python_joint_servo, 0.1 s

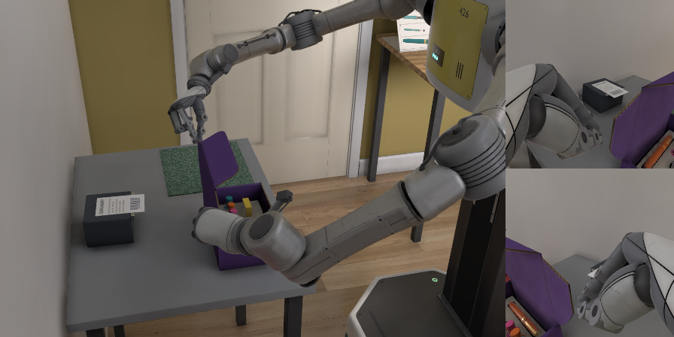R joints 44 47 -42 88 98 -37 6, 721 -137 173, -11 68 -73, 89 40 24, 0, tips 17 40 134, 20 53 135, 7 47 74, -11 45 66. L joints 64 60 -98 67 16 39 106, 728 253 172, -12 -68 -72, -88 41 -24, 0, tips 18 -44 134, 18 -57 135, 7 -47 73, -11 -45 65. Torso joints 757. Base. Camera 870 1214 898, -18 -84 -52, -98 22 0
right.servo_j([0.761, 0.822, -0.740, 1.540, 1.705, -0.640, 0.112])
right.gripper.move(0.000)
right.move_thumb(0.017, 0.040, 0.134)
right.move_index(0.020, 0.053, 0.135)
right.move_middle(0.007, 0.047, 0.074)
right.move_ring(-0.011, 0.045, 0.066)
left.servo_j([1.112, 1.047, -1.708, 1.177, 0.273, 0.673, 1.856])
left.gripper.move(0.000)
left.move_thumb(0.018, -0.044, 0.134)
left.move_index(0.018, -0.057, 0.135)
left.move_middle(0.007, -0.047, 0.073)
left.move_ring(-0.011, -0.045, 0.065)
torso.move(0.757)
base.move(0.000, 0.000, 0.000)

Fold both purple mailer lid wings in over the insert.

right.servo_j([0.766, 0.817, -0.745, 1.539, 1.697, -0.638, 0.121])
right.move_thumb(0.018, 0.043, 0.133)
right.move_index(0.019, 0.056, 0.135)
right.move_ring(-0.011, 0.044, 0.066)
left.servo_j([1.111, 1.048, -1.705, 1.190, 0.272, 0.661, 1.855])
left.move_thumb(0.019, -0.047, 0.133)
left.move_index(0.019, -0.054, 0.134)
left.move_ring(-0.011, -0.044, 0.065)
